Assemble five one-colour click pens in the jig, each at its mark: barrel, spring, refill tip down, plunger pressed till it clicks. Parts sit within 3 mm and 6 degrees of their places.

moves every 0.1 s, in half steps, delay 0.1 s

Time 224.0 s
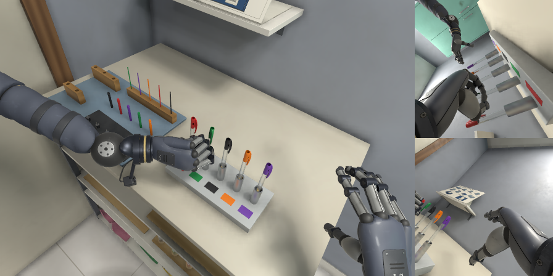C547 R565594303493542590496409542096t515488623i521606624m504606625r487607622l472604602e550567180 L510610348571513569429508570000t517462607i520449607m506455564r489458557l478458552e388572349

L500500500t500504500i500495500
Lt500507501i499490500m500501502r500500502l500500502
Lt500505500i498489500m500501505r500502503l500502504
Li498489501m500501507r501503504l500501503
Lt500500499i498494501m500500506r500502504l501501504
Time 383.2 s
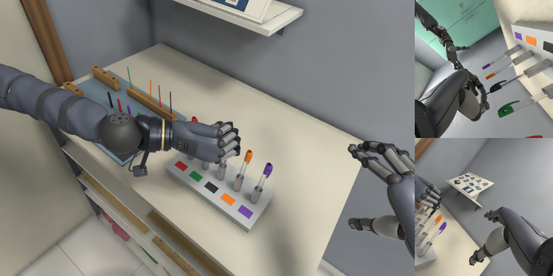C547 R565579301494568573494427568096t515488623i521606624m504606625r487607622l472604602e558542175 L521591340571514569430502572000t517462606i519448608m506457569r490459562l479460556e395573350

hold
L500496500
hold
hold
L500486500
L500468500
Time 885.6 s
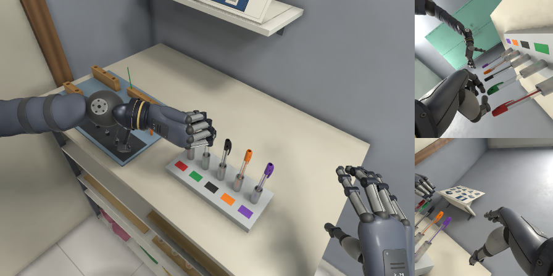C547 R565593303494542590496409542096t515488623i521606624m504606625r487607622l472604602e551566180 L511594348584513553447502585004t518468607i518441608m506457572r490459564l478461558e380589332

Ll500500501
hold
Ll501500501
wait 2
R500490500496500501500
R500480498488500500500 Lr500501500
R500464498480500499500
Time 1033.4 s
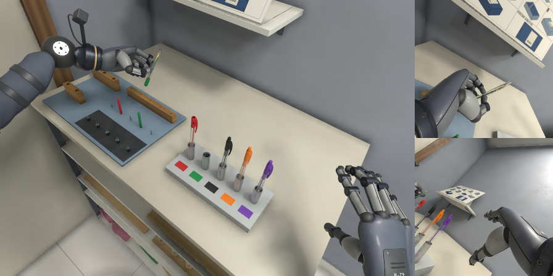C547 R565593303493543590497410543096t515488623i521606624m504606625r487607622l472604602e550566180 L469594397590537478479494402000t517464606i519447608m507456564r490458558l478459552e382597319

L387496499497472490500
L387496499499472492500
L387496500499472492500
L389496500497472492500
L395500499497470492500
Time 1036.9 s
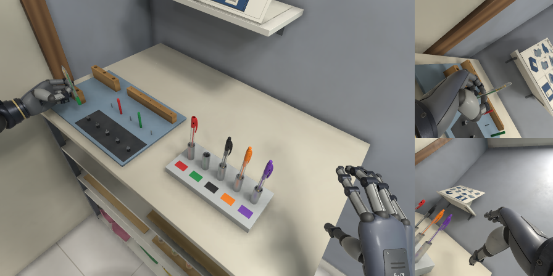C547 R565593303493543590497410543096t515488623i521606624m504606625r487607622l472604602e550566180 L413613398598492518517490402000t517464606i519447609m506456569r490459561l479460555e380605287

hold
Lm500500497r500499498l500499498
Lt501497499i501503498m500499499
Lt500499499i500501499m500500501r500500501l500500501
Lt500501500i500499500r500501501
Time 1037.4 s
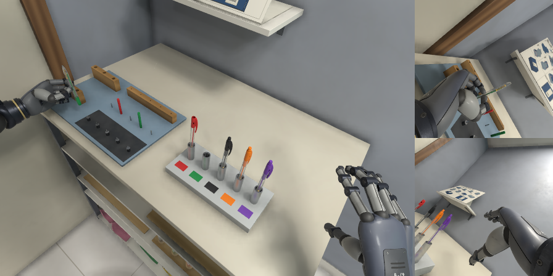C547 R565593303493543590497410543096t515488623i521606624m504606625r487607622l472604602e550566180 L413613398598492518517490402000t517464606i519446609m506456565r490459558l479459553e380605287

Lt500502500i500498500
hold
Li500498500
Lt500499500i499497500m500500502r500500502l500500501
Lt500498500i499498499m500500505r500501503l501501503
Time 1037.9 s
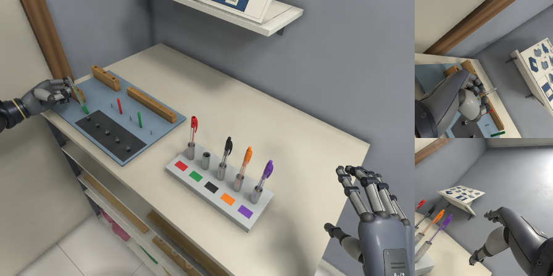C547 R565593303493543590497410543096t515488623i521606624m504606625r487607622l472604602e550566180 L413613398598492518517490402001t517466606i519444609m506456567r490460560l479459554e380605287

Lm500500502l501502503
Li500502500m500500505r500500505l500501504
Lt501496500i501505500
Li501505500
Lt500500499i500501499
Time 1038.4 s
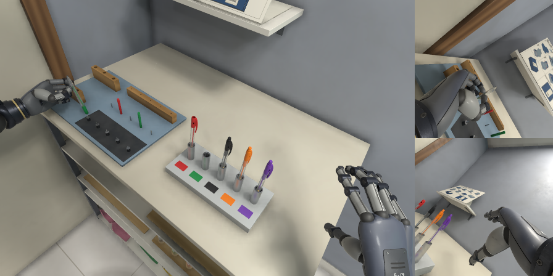C547 R565593303493543590497410543096t515488623i521606624m504606625r487607622l472604602e550566180 L413613398598492518517490402000t517463607i519444609m507457574r490460566l479461559e380605287

Lt500498497i500503497m500500499r500500499l500500499
Lt500497497m500500497r500500497l501500497
Lt501496498i501504498
Lm500500497r500500497l501499497
Lm500500497r500500497
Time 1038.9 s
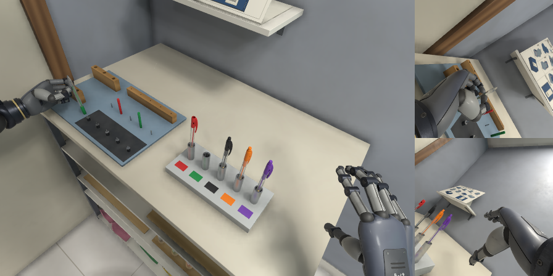C547 R565593303493543590497410543096t515488623i521606624m504606625r487607622l472604602e550566180 L413613398598492518517490402000t518464606i519445608m507456571r490460563l479461556e380605287

Lm500500497r500500497l500500498
Lt500496498m500500497r500500497l500500498
Li500503499m500500497l500500498
L502500498500498500500t500497499i500502499r499499499l500499499
L504500497500496502500t500498499r499498500
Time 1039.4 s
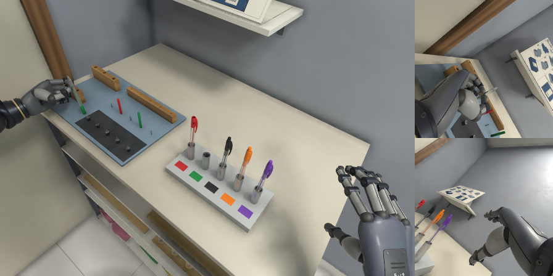C547 R565593303493543590497410543096t515488623i521606624m504606625r487607622l472604602e550566180 L413613398598492518518491402000t517464606i519445608m507456566r491460559l479460554e380605287

L506502497500494502500m500500501l500500501
L508502497502492502500t500499499i500501499m500500502r500500502
L508502497502490502500m500500503l500501502
L508502497502490502500i500501500m500500503r500500502
L506508497500494502500t500499500m500500503r500500502l501500502
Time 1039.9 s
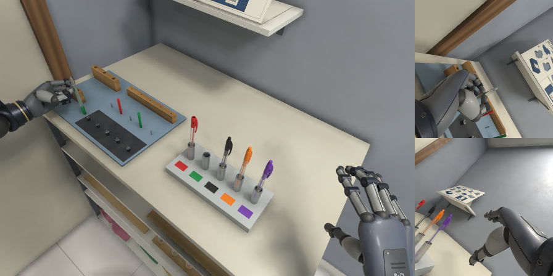C547 R565593303493543590497410543096t515488623i521606624m504606625r487607622l472604602e550566180 L415613397596493526525492404000t517464606i519444608m507457569r490459561l478460555e384606283

L504514497500496502500
L502520498
L500524500m500500501r500500501l500500501
L500524500
L500522500
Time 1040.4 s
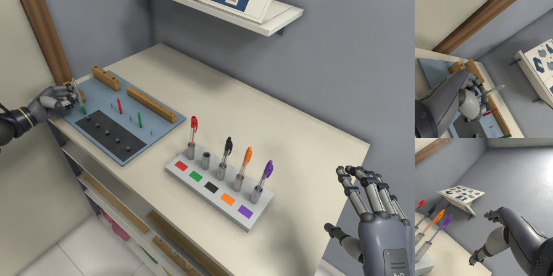C547 R565593303493543590497410543096t515488623i521606624m504606625r487607622l472604602e550566180 L416618397596494528527493404000t517464607i519445608m507457571r490459563l479460557e386606283

L500516500
L500508500
Lm499500501r500500501
hold
hold
Lt501496498i501503498m500500499r500500499
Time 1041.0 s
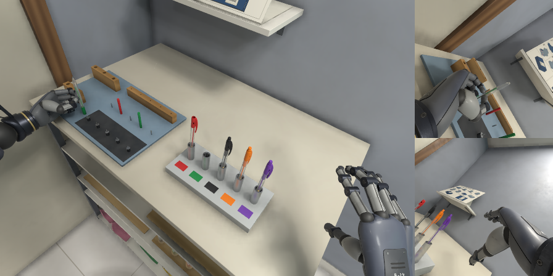C547 R565593303493543590497410543096t515488623i521606624m504606625r487607622l472604602e550566180 L416620397596494528527493404000t517464607i519445608m506457572r490459564l478460557e387606284

Li501504498m500500497r500500497l500500498
Lt501495498
Lm500500497r500500497l501499498
Lt500496498m500500497r500500497l501499498
Ll500499498
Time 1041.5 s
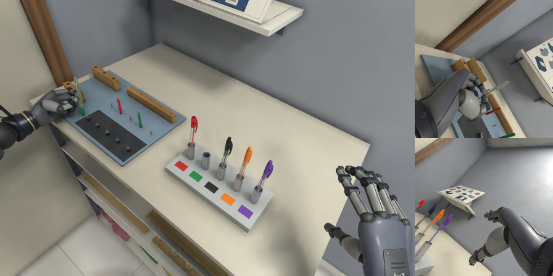C547 R565593303493543590497410543096t515488623i521606624m504606625r487607622l472604602e550566180 L416620397596494528527493404000t518463606i519445608m506457568r490459561l479460555e387606284

Lm500499498r500499498l500500498
hold
hold
L498500498
L495500495500498500500
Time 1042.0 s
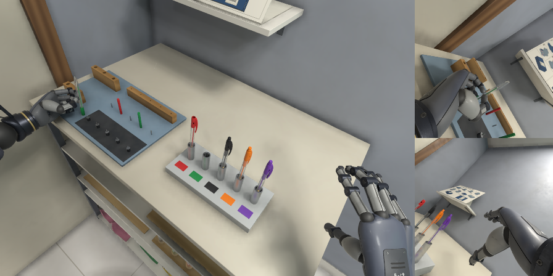C547 R565593303493543590497410543096t515488623i521606624m504606625r487607622l472604602e550566180 L416620397596494528527493404000t518464606i519445608m506456566r490458558l478459553e387606284

L495500491
L497500490
hold
hold
hold
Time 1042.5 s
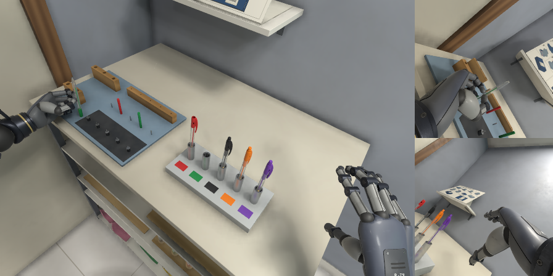C547 R565593303493543590497410543096t515488623i521606624m504606625r487607622l472604602e550566180 L415620395596494528528493404000t518464606i519445608m506456566r490458558l478459553e387606282

L502498502501498504500
L504498501501496510500
L508498501503494518500
L512498500503494522500
L512498502500494524500e472496486
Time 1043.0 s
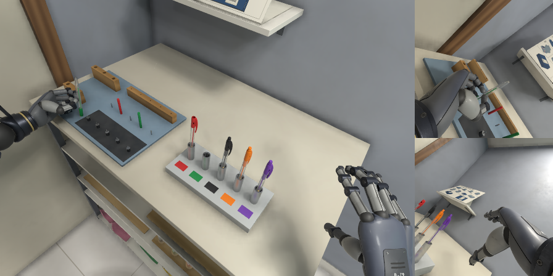C547 R565593303493543590497410543096t515488623i521606624m504606625r487607622l472604602e550566180 L416620396595504532532498405000t518464606i519445608m506456566r490458558l478459553e387606280

L513498504498494525500e446490488
L511500506494494525500m500500499r500499499e425482499
L513502508492494525500e413476511
L513500508491496524500
L515500506491498524500
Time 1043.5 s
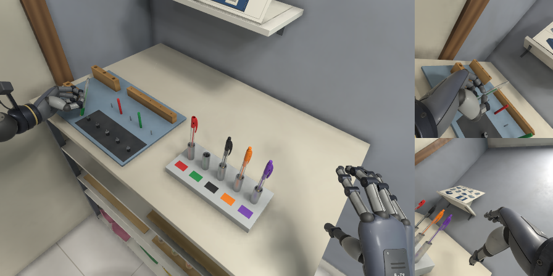C547 R565593303493543590497410543096t515488623i521606624m504606625r487607622l472604602e550566180 L420621397590526536537501407000t518464606i519445608m506456565r490457558l478459553e373603279

L515500508489496524500
L513504508489494524500e553518500
L511506508489494524500e543512506
L509506509490496526500e534508511
L509506509488496526500e527506516
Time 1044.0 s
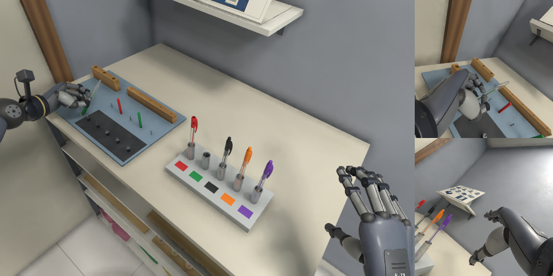C547 R565593303493543590497410543096t515488623i521606624m504606625r487607622l472604602e550566180 L423623400579550535540501408000t518464606i519445608m506456565r490457558l478459553e379605282

L509508509487496524500e517504520
L511508508489496524500e511502523
L509508507489498524500e505500523
L509508507489498524500e500500528
L507508507487496524500e494498531
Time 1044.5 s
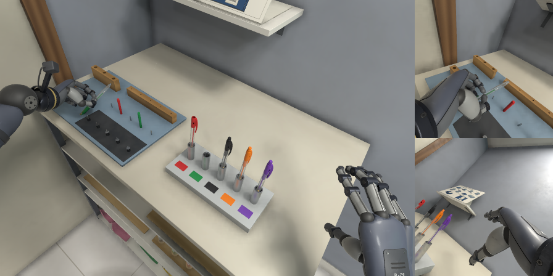C547 R565593303493543590497410543096t515488623i521606624m504606625r487607622l472604602e550566180 L425626401567567532543500410000t518464606i519445608m506456565r490457558l479459553e381605286

L509508507487496524500e495496535
R500500500 L509508507489498524500e505496532
L507508505491498520500
L505504503494498513500
hold
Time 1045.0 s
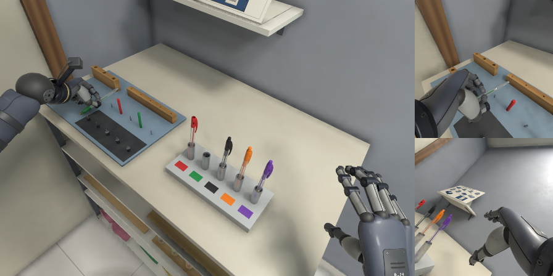C547 R565593303493543590497410543096t515488623i521606624m504606625r487607622l472604602e550566180 L426628403551582526545500411000t518464606i519445608m506456565r490457558l478459553e382605294

L500500500498500502500
hold
hold
hold
hold
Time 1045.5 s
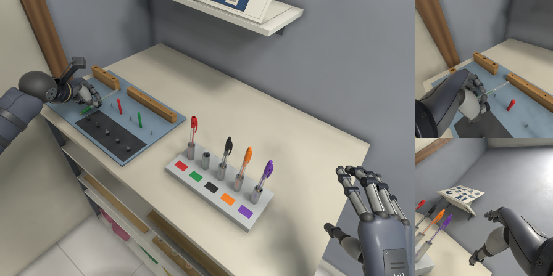C547 R565593303493543590497410543096t515488623i521606624m504606625r487607622l472604602e550566180 L426628403549583526546500411000t518464606i519445608m506456565r490457558l479459553e383605295

L500504500499500504500
L502506502495500509500
L507506503490498518500
L507504503487498524500
L507498503484498529500
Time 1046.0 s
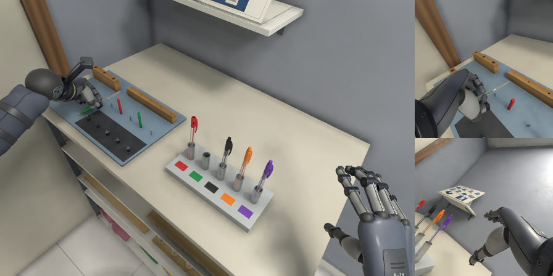C547 R565593303493543590497410543096t515488623i521606624m504606625r487607622l472604602e550566180 L427630403541589522546500411000t518464606i519445608m506456565r490457558l478459553e385605297

L507490503483500533500
L507486503481500533500
L505488503481502533500
L506488501483504533500
L510482501485506533500
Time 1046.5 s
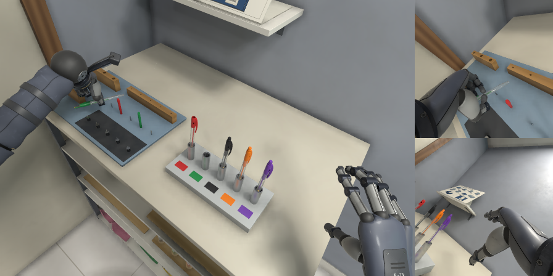C547 R565593303493543590497410543096t515488623i521606624m504606625r487607622l472604602e550566180 L427628403510599505545500411000t518464606i519445608m506456565r490457558l479459553e393602312

L526452496489514522500
L544420494496526511500e510482541
L557408492499532504500
L565414490498532502500
L572440491498532502500
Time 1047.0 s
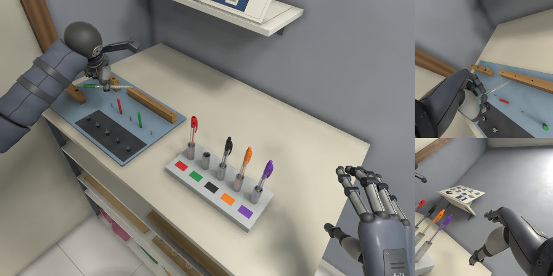C547 R565593303493543590497410543096t515488623i521606624m504606625r487607622l472604602e550566180 L437611401498600500528500404000t518464606i519445608m506456565r490457558l479459553e396598320

L580468492498534502500
L592490495500534500500
L602502495500536498500
L608508494500538498500
L610508494500538498500
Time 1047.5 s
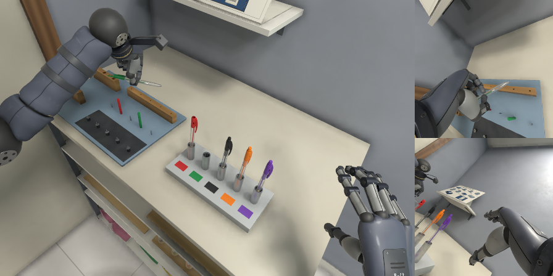C547 R565593303493543590497410543096t515488623i521606624m504606625r487607622l472604602e550566180 L461606400497600500496500400000t518464606i519445608m506456565r490457558l479459553e406594326

L612508494502538498500e534478525
L610508492502538500500e529470532
L608508494500536500500e530464536
L608508494500536498500e536460537
L602510495500538498500e532458538
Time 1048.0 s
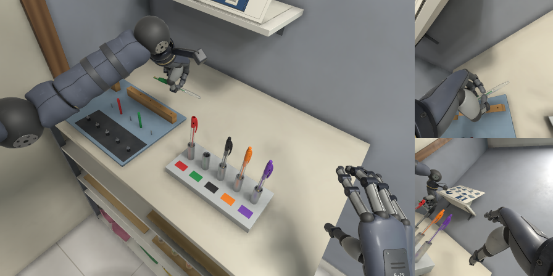C547 R565593303493543590497410543096t515488623i521606624m504606625r487607622l472604602e550566180 L491608398497600501462500408000t518464606i519445608m506456565r490457558l479459553e417587333

L594514496499536496500e536462525
L575526501497530490500e534474509
L553540506492522485500e524488500
L526560514485512478500
L507576519480504473500
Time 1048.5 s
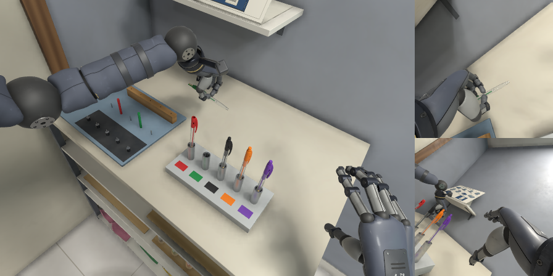C547 R565594303493543590497410543096t515488623i521606624m504606625r487607622l472604602e550566180 L511615398504600497438500421000t518464606i519445608m506456565r490457558l479459553e426578339

L491580522480498473500
L487574520482498474500
L488554516487500482500
L491536509492500487500
L497516505
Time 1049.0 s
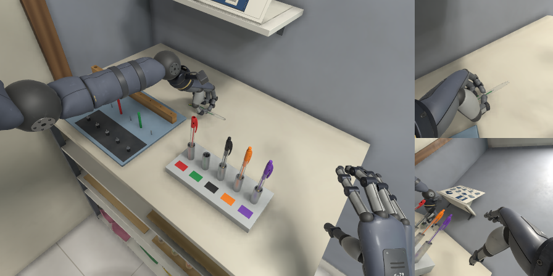C547 R565593303493543590497410543096t515488623i521606624m504606625r487607622l472604602e550566180 L511632402523595481438500422000t518464606i519445608m506456565r490457558l479459553e426580338

hold
hold
hold
L497498508497496496500
L495498519495492493500
L492494529493490491500
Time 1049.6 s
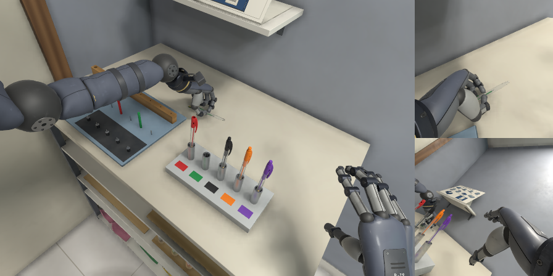C547 R565593303493543590497410543096t515488623i521606624m504606625r487607622l472604602e550566180 L510633403526594480439501421000t518464606i519445608m506456565r490457558l478459553e426580338

L493494533490490487500
L494494525490492487500
L494494513490496487500
L495494505492500487500
L494492503492500487500
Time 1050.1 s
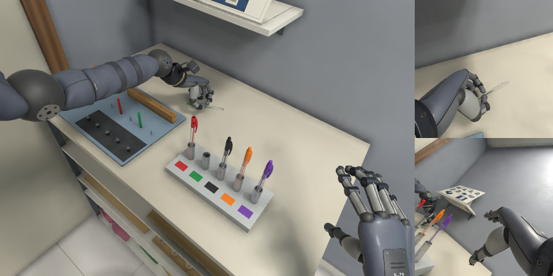C547 R565593303493543590497410543096t515488623i521606624m504606625r487607622l472604602e550566180 L509632409538589475444500417000t518464606i519445608m506456565r490457558l478459553e427576341

L494492503492500487500
L493494505492500487500
L495494505492500487500
L494494503490500487500
L498494500492500489500
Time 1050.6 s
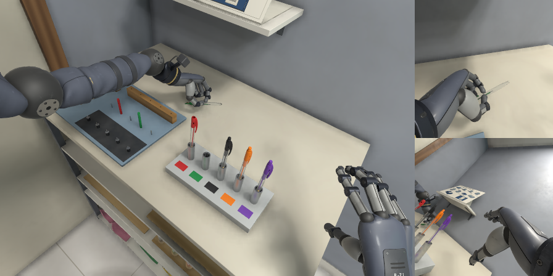C547 R565593303493543590497410543096t515488623i521606624m504606625r487607622l472604602e550566180 L508630410549581467444500417000t518464606i519445608m506456565r490457558l479459553e426575342

L500494500495500493500
L506492497
L509492495
L509494491
L509496491500500502500
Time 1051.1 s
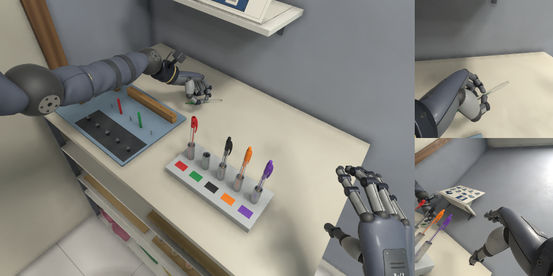C547 R565593303493543590497410543096t515488623i521606624m504606625r487607622l472604602e550566180 L509628409552577465444500417000t518464606i519445608m506456565r490457558l478459553e427574342

L509494493
L509492495
L506496497502500500500
hold
hold
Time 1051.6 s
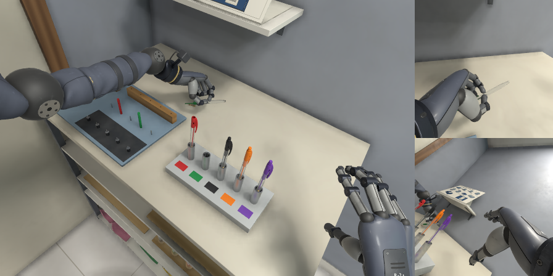C547 R565593303493543590497410543096t515488623i521606624m504606625r487607622l472604602e550566180 L511626407552578466444500417000t518464606i519445608m506456565r490457558l479459553e427576341

hold
L502504498503500504500
L504508497505500509500
L507510495508500515500
L509512493511500517500
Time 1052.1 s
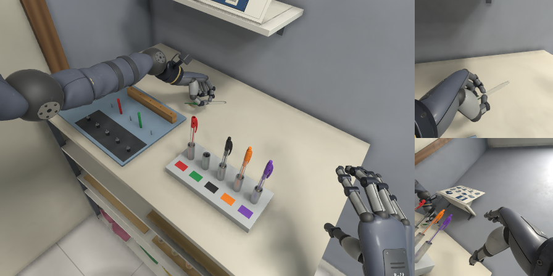C547 R565593303493543590497410543096t515488623i521606624m504606625r487607622l472604602e550566180 L512627407549580467444500417000t518464606i519445608m506456565r490457558l478459553e427576341

L511512492513502518500
L511512492513502520500
L511508490513500520500
L508504489513500518500
L510502486513502518500
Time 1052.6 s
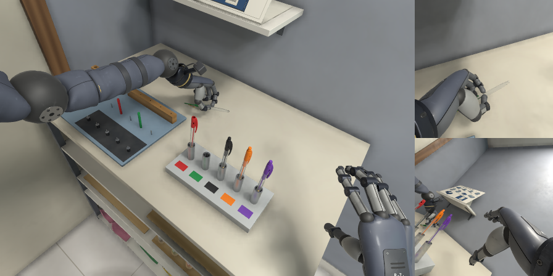C547 R565593303493543590497410543096t515488623i521606624m504606625r487607622l472604602e550566180 L514631405534591476444500417000t518464606i519445608m506456565r490457558l478459553e429576339

L513504482513504518500
L519504465508508511500
L525504450500510502500
L528504441497512496500
L528500443495512495500
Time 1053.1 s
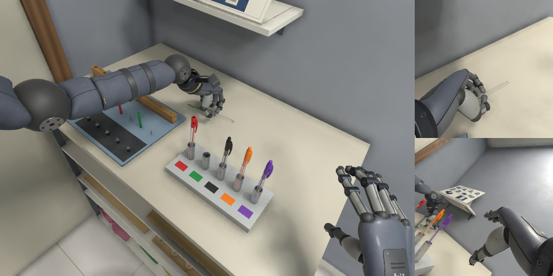C547 R565594303493543590497410543096t515488623i521606624m504606625r487607622l472604602e550566180 L518632398523596482440500420000t518464606i519445608m506456565r490457558l479459553e431579336

L520500457493508493500
L511496476490506487500
L501492492487502484500
L496488503486500484500
L493488507485500482500
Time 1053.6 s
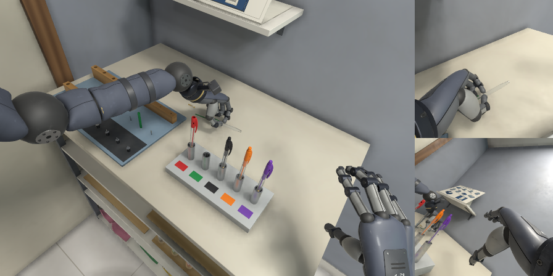C547 R565593303493543590497410543096t515488623i521606624m504606625r487607622l472604602e550566180 L522631388530592474434500425000t518464606i519445608m506456565r490457558l479459553e430582333

L491486507485500482500
L493484505483500482500
L493484505486500484500
L493486505488500486500
L496490503490500489500
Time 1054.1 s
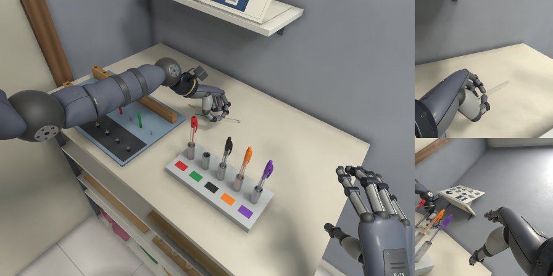C547 R565593303493543590497410543096t515488623i521606624m504606625r487607622l472604602e550566180 L521627389544582462434500425000t518464606i519445608m506456565r490457558l479459553e427582334

L505490495
L513488490
L516490486
L516494486502500502500
L514496488505500503500
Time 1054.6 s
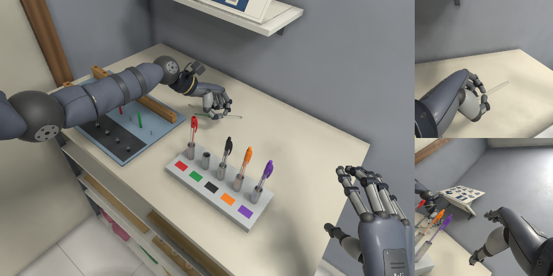C547 R565593303493543590497410543096t515488623i521606624m504606625r487607622l472604602e550566180 L523624388547578459434500425000t518464606i519445608m506456565r490457558l478459553e428583334

L514498488505500505500
L514500488505500507500
L514500488505500505500
L512500488505500505500
L512500488505500505500
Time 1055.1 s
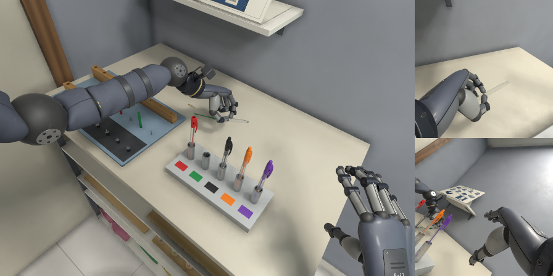C547 R565593303493543590497410543096t515488623i521606624m504606625r487607622l472604602e550566180 L527624384543582462434500425000t518464606i519445608m506456565r490457558l478459553e430583332

L513500490505500505500
L513500490505500507500e504496501
L512502488505500507500e504496501
L513504490505500505500
L513504490505500505500
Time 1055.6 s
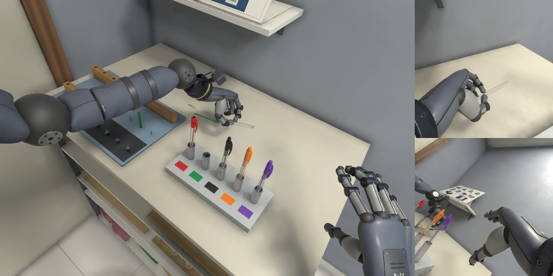C547 R565593303493543590497410543096t515488623i521606624m504606625r487607622l472604602e550566180 L530624382539586466434500424000t518464606i519445608m506456565r490457558l478459553e431582332

L511504490505500505500
L511504490505500505500
L511504490505500505500
L509506491505500505500
L509506491505500505500
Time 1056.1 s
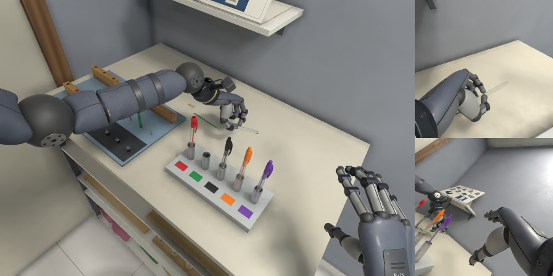C547 R565593303493543590497410543096t515488623i521606624m504606625r487607622l472604602e550566180 L533626379535589470434500424000t518464606i519445608m506456565r490457558l478459553e434582330

hold
hold
hold
hold
L496486501503502504500
L492468503507502509500
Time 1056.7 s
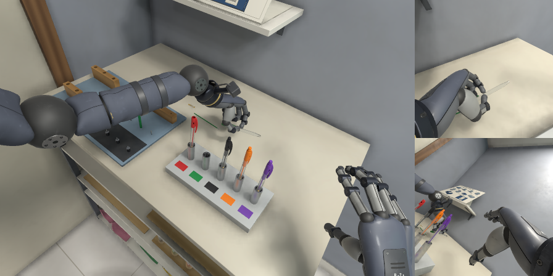C547 R565593303493543590497410543096t515488623i521606624m504606625r487607622l472604602e550566180 L534626378532590472434500425000t518464606i519445608m506456565r490457558l478459553e435581330

L489442506514504514500
L483424507519506519500
L479406509524508523500
L477398509524508527500
L479396509524508529500
